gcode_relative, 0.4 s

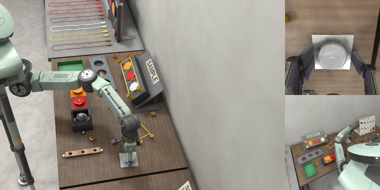R 518 -584 26, 0 0 -100, -42 -91 0, 77. Base. Camera -49 -1414 1423, 43 58 -70, 83 -55 6

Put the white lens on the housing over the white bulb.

G91 G1 X0.1 Y0.2 Z-1.0 A0.0 B0.0 C0.0 S50.4
